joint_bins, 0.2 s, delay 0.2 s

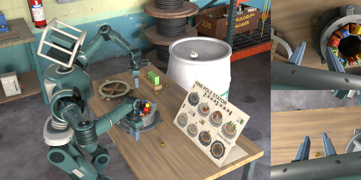R joints 126 71 -123 124 -81 85 21, 361 -301 134, 1 0 -100, -49 87 0, 30. L joints 123 37 -117 107 113 -78 56, 432 156 173, 1 0 -100, -9 -100 0, 50. Torso joints 382. Base. Camera 279 -1450 1130, 7 85 -53, 99 -12 -5

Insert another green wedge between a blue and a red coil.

128 128 128 128 128 128 128 69 122 142 127 106 123 121 52 116 127 128 128 128
